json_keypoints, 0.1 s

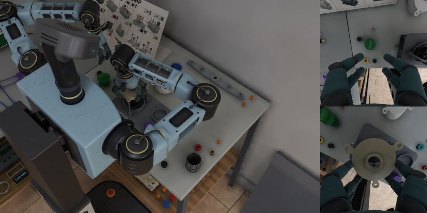R 305 61 182, 9 5 -99, 50 -87 0, 83, tips 18 -49 131, 19 51 131, -19 32 131, -19 -33 132. L 344 285 202, 0 0 -100, 0 -100 0, 42, tips 18 29 131, 19 -29 131, -19 -29 131, -19 29 131. Base. Camera -216 -598 1230, 43 41 -81, 69 -72 0
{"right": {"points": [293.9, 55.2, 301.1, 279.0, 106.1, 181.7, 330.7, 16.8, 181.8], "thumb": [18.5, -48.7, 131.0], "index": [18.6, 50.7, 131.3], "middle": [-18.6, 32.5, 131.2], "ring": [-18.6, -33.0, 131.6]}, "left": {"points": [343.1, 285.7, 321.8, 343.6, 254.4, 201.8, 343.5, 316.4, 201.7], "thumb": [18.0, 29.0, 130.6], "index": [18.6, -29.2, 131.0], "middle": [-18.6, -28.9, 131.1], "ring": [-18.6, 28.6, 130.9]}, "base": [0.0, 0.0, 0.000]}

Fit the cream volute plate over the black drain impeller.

{"right": {"points": [294.1, 55.4, 298.0, 283.7, 100.6, 178.8, 327.7, 23.8, 178.7], "thumb": [18.5, -37.7, 131.3], "index": [18.6, 33.6, 131.6], "middle": [-18.6, 31.3, 130.9], "ring": [-18.6, -32.3, 130.9]}, "left": {"points": [343.2, 285.5, 321.8, 343.7, 254.4, 201.8, 343.6, 316.2, 201.7], "index": [18.6, -29.0, 131.4], "middle": [-18.6, -28.5, 131.2], "ring": [-18.6, 28.2, 131.5]}, "base": [-0.2, 0.2, 0.000]}
